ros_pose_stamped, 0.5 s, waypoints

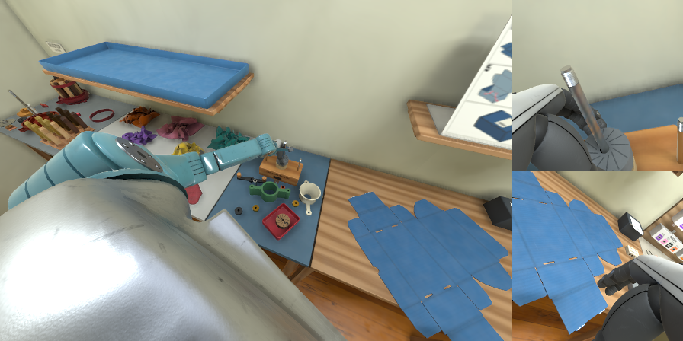R 385 -398 155, 0 0 -100, 100 0 0, 96, tips 15 -12 123, 21 106 124, 4 106 125. L 565 389 113, 30 -26 -92, -71 -70 -3, 53, tips 15 -10 125, 24 -78 125, 7 -78 125. Base. Head 47 50. Camera 83 56 699, 44 47 -77, 73 -68 0
right_pose: {position: {x: 0.3851, y: -0.3975, z: 0.1547}, orientation: {x: -0.707, y: -0.707, z: 0.001, w: 0.000}}
right_gripper: {position: 0.0960}
right_thumb: {thumb_x: 0.0150, thumb_y: -0.0120, thumb_z: 0.1231}
right_index: {index_x: 0.0212, index_y: 0.1056, index_z: 0.1243}
right_middle: {middle_x: 0.0040, middle_y: 0.1063, middle_z: 0.1253}
left_pose: {position: {x: 0.5651, y: 0.3888, z: 0.1128}, orientation: {x: 0.902, y: -0.382, z: 0.190, w: 0.063}}
left_gripper: {position: 0.0527}
left_thumb: {thumb_x: 0.0149, thumb_y: -0.0103, thumb_z: 0.1245}
left_index: {index_x: 0.0241, index_y: -0.0779, index_z: 0.1253}
left_middle: {middle_x: 0.0071, middle_y: -0.0782, middle_z: 0.1248}
base: {forward: 0.0000, left: 0.0000, turn_left: 0.000}
head: {pan: 0.819, tilt: 0.873}

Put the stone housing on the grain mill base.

right_pose: {position: {x: 0.3849, y: -0.3976, z: 0.1549}, orientation: {x: -0.707, y: -0.707, z: 0.001, w: 0.000}}
left_pose: {position: {x: 0.4922, y: 0.3761, z: 0.1242}, orientation: {x: 0.922, y: -0.329, z: 0.198, w: 0.060}}
left_gripper: {position: 0.0939}
left_thumb: {thumb_x: 0.0149, thumb_y: 0.0102, thumb_z: 0.1237}
left_index: {index_x: 0.0231, index_y: -0.0997, index_z: 0.1255}
left_middle: {middle_x: 0.0061, middle_y: -0.1027, middle_z: 0.1250}
base: {forward: 0.0001, left: 0.0000, turn_left: 0.000}
head: {pan: 0.816, tilt: 0.872}
